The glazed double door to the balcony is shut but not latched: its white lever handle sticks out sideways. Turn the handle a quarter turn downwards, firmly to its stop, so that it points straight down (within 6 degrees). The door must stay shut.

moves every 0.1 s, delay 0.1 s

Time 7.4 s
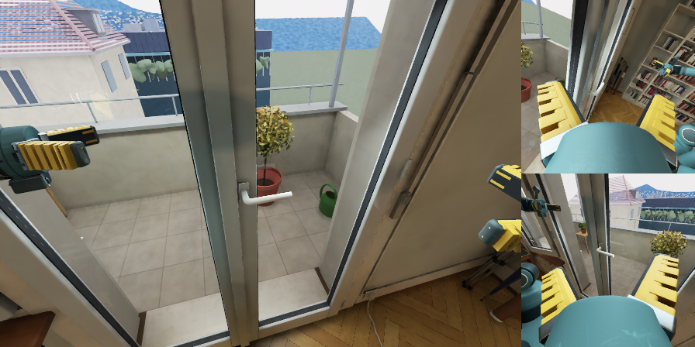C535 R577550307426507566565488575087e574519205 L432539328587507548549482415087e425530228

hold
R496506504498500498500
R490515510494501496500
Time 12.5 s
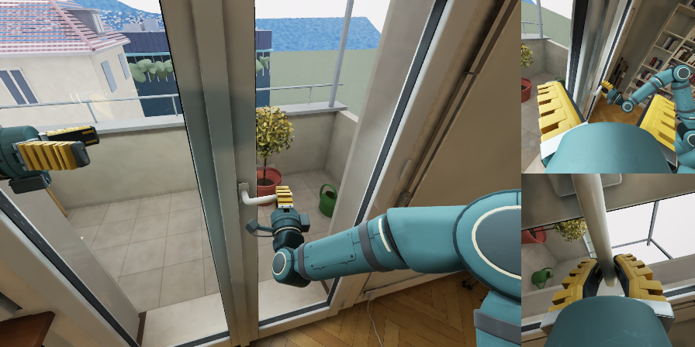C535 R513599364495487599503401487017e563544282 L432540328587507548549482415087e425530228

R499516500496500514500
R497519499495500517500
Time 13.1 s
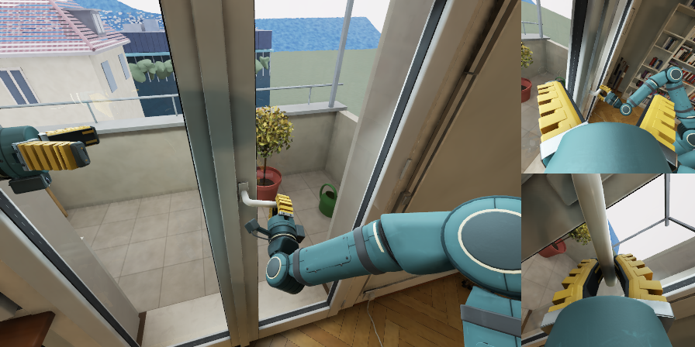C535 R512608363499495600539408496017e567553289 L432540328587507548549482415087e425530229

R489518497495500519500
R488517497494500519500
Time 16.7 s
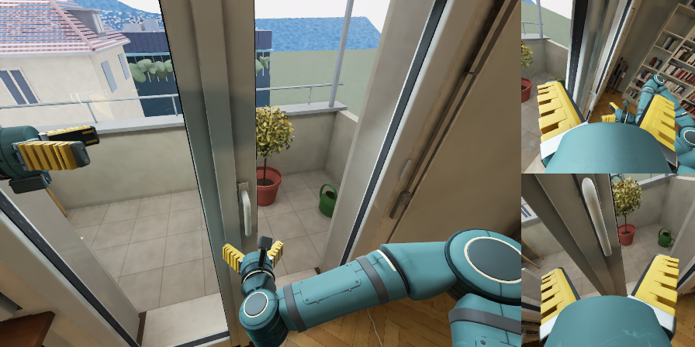C535 R495614333487532594599505512087e581571293 L432540328587507548549482415087e425530228

R507478475491500497500
R504487487
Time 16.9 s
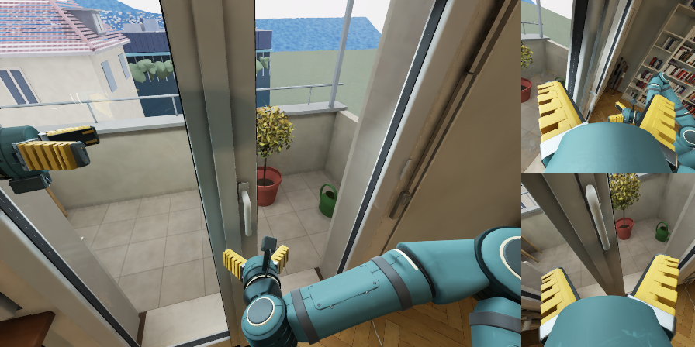C535 R497611328488537592599505511087e583568291 L432540328587507548549482415087e425530229

R500495496498500500500
hold
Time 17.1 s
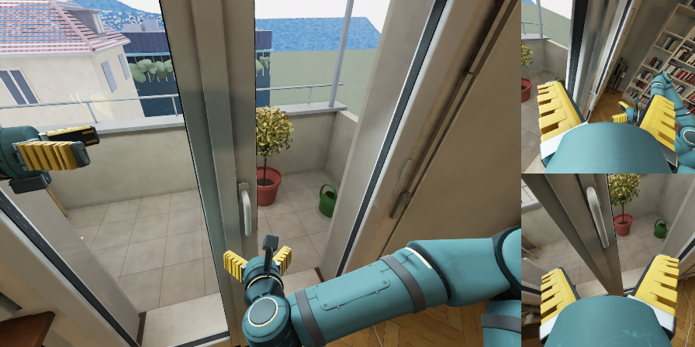C535 R497608326488540591599504511087e584565289 L432540328587507548549482415087e425530229

hold
hold
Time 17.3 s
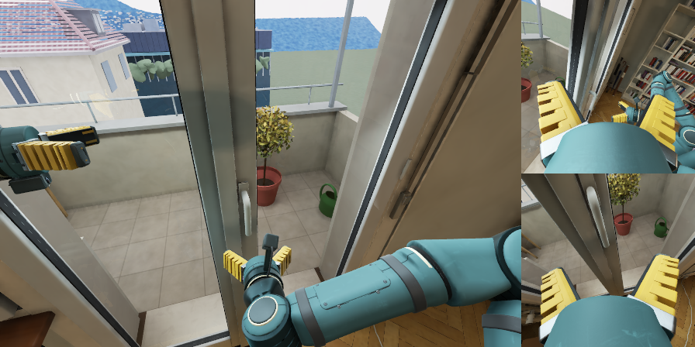C535 R497608326488540591599504511087e584565289 L432540328587507548549482415087e425530228

R500500500
hold
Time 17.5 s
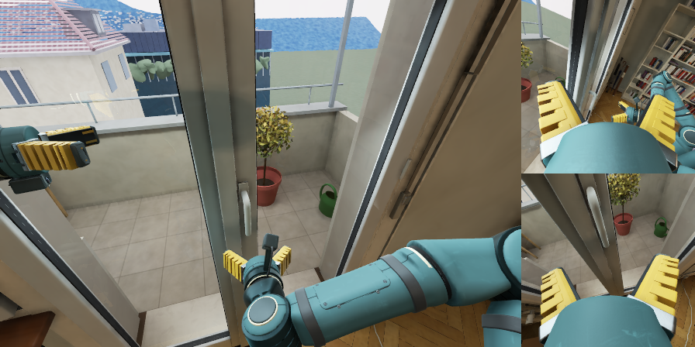C535 R497608326488540591599504511087e584565289 L432540328587507548549482415087e425530228

hold
hold
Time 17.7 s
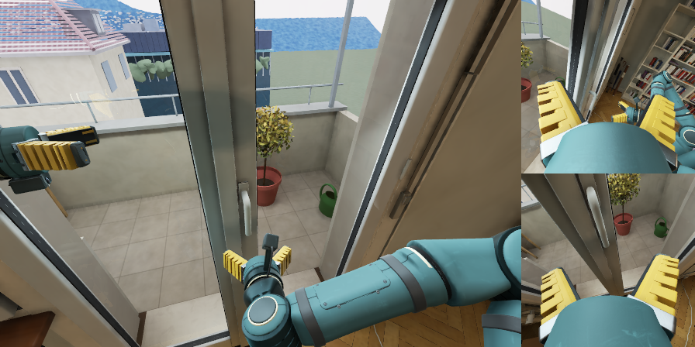C535 R497608326488540591599504511087e584565289 L432540328587507548549482415087e425530228

hold
hold
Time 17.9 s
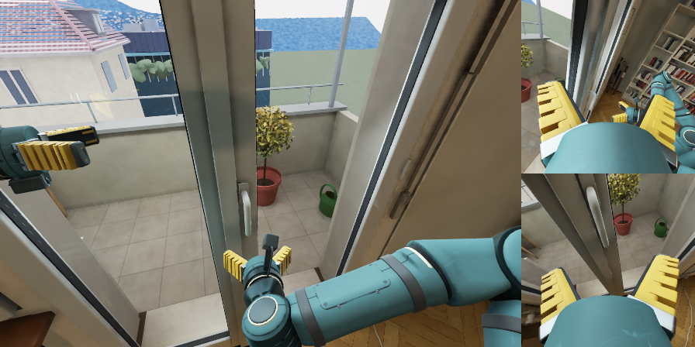C535 R497608326488540591599504511087e584565289 L432540328587507548549482415087e425530228

done
